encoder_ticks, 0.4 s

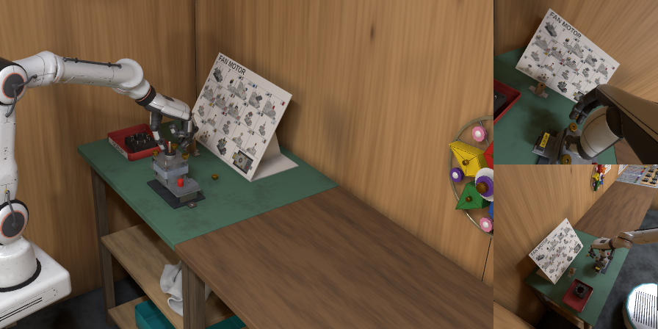R joints -8 4 108 -39 41 34, 659 42 132, 3 -1 -100, 95 -31 3, 37, tips 21 37 177, 34 95 178, 9 95 178, -14 57 94, -31 55 85. Torso joints 366. Camera -601 -1577 1217, 61 62 -49, 72 -69 2
1957,2098,3272,1608,2514,2431,37,21,37,177,34,95,178,9,95,178,-14,57,94,-31,55,85,366

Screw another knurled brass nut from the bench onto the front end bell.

1957,2098,3272,1608,2514,2431,22,21,46,177,34,88,178,9,87,178,-14,57,94,-30,55,85,366
